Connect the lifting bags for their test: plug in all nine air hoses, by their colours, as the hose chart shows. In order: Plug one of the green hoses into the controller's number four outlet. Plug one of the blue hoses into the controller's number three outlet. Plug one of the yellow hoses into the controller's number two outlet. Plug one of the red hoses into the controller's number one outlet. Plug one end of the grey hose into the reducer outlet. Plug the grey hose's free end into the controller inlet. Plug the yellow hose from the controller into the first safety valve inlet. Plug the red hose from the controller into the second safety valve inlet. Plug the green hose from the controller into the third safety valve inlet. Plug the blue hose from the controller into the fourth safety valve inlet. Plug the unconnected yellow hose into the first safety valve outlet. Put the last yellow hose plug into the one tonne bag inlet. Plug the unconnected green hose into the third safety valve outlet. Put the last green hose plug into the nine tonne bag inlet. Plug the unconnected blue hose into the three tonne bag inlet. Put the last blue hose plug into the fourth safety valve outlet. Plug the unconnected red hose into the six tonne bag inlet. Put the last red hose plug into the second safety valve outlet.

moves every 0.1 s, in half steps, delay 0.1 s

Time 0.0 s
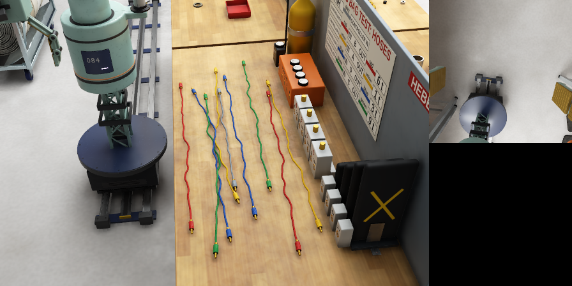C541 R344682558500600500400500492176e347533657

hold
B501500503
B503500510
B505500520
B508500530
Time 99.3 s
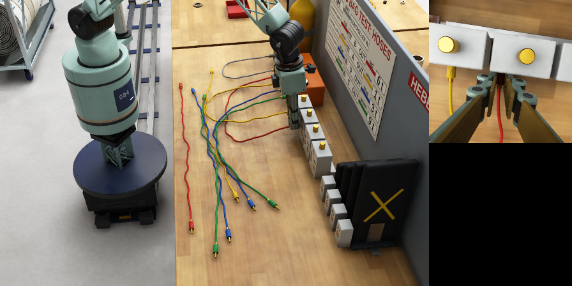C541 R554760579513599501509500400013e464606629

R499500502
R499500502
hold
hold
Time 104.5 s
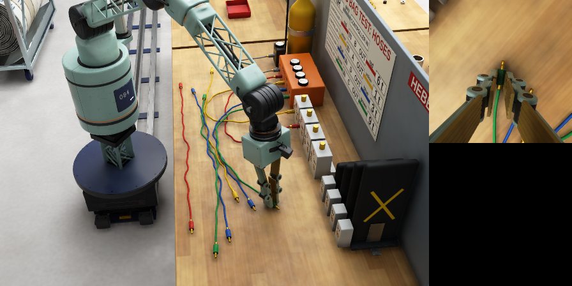C541 R527768495509599489422500438013e451634587

R500480500500498500500
R501456504500492500500
R503436522500482500500
R507436544501474502500
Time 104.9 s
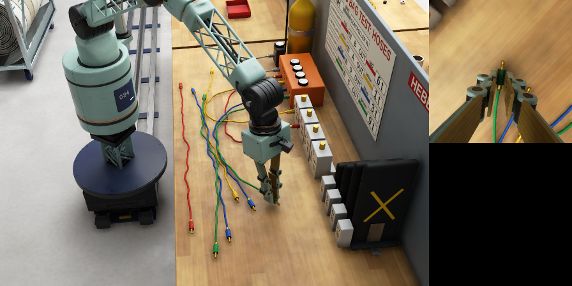C541 R527762496509599489425500434013e450632588

R512452567501470502500
R515474583502470501500
R516492593502470501500
R515496596502468501500
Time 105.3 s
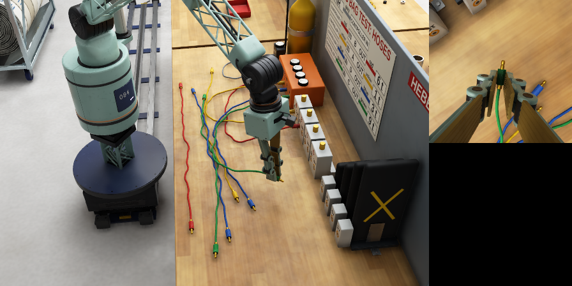C541 R530753512512599490441499419013e449619597

R515500596504470501500
R516502593505470503500
R516504593505468503500
R518504593504468501500
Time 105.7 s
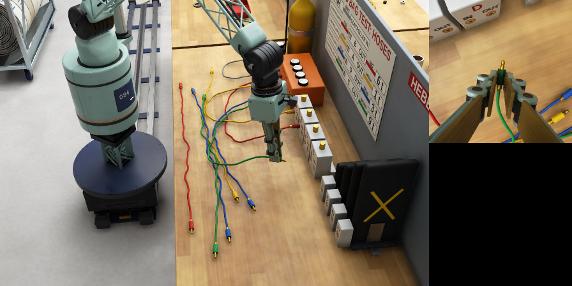C541 R534754532513599493462499408013e450610607

R524506591504470501500
R533510586502470501500
R544518568502470501500
R552524547504470501500
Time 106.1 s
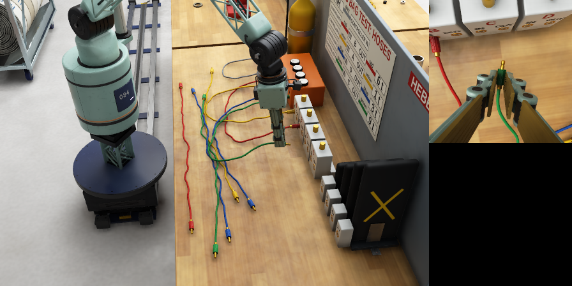C541 R541756553513599497487498401013e455605618

R547522525504472499500
R536516510501474498500
R521510502501482498500
R514506498501490498500
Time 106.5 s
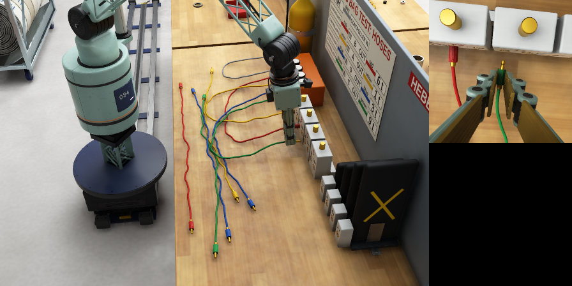C541 R549759557513599500505500400013e460611618

R504502499
hold
hold
hold
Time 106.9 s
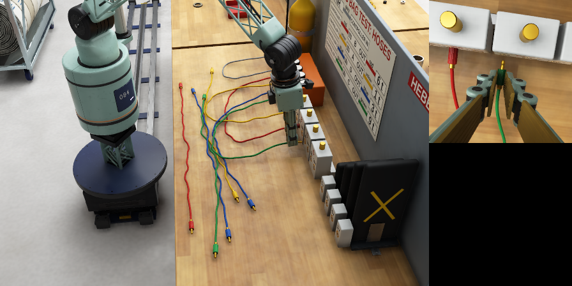C541 R550760556514599501508500400013e461612617

R507500502
R516500504
R520500504
R520500502
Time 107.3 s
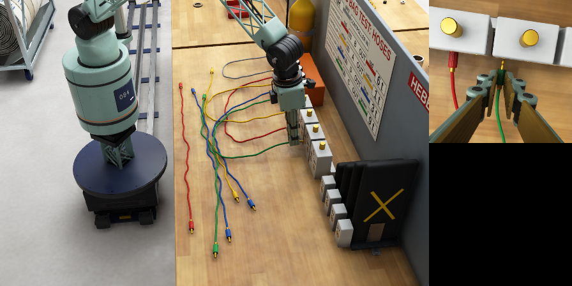C541 R552760557514599501508500400013e461613617

R521500502
R526502504
R524502503
R524502503
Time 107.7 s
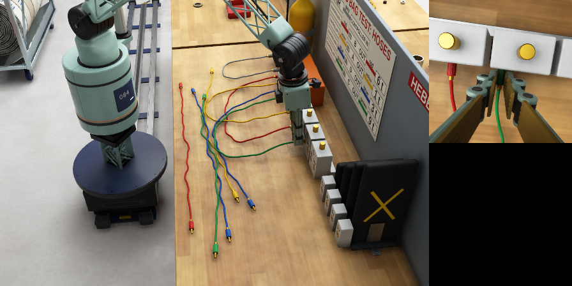C541 R555760557512599501508500400013e464615617

R524502503
R513502502
R507502502
R500502500
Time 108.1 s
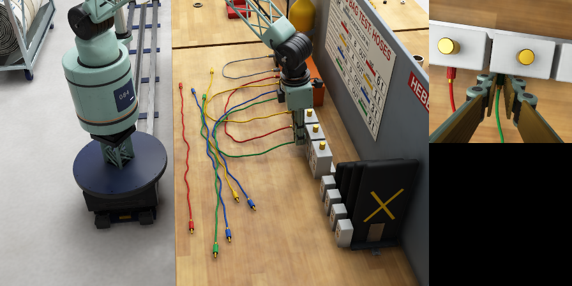C541 R556760557512599501508500400013e465616617

R498502501
R497502503
hold
hold
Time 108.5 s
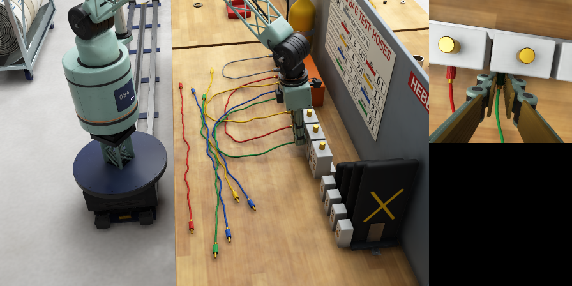C541 R556760557514599500508499400013e464615617

R499502502501498502515
hold
hold
R498500501
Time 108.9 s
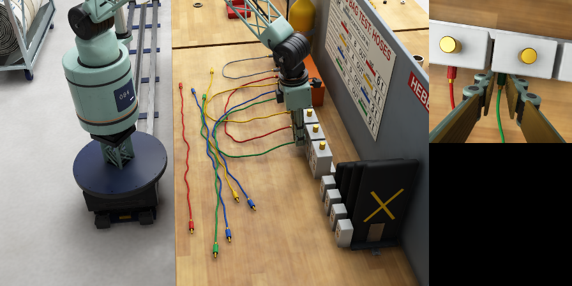C541 R556760557514599501508499400028e464615618

hold
hold
R496488499
R487470498
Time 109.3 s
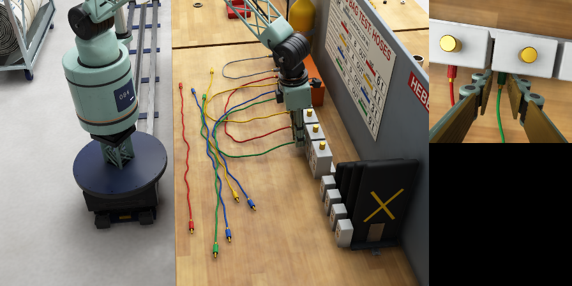C541 R556760557513599501508500400029e464615618

R476454489500506500500
R463450474502518499500
R455462455502528499500
R453476441500534500500
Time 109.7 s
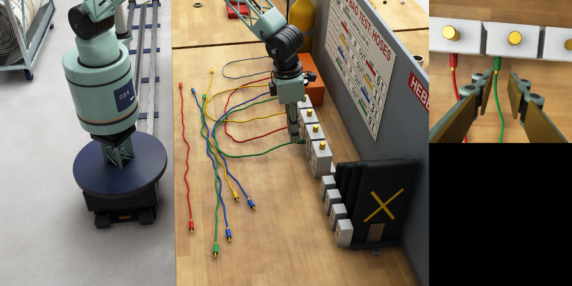C541 R550750553514599500499500400029e459609618

R455494434501538502500
R456502432501538502500
R458506429501538502500
R458510429498538501500
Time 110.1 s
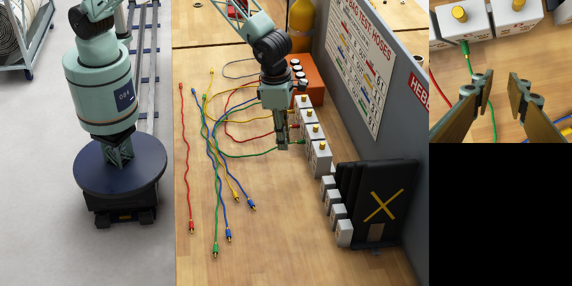C541 R540749539514599497471501404029e452608612

R458508429498538501500
R458508431498536501500
R458510429498536501500
R458508431498538501500
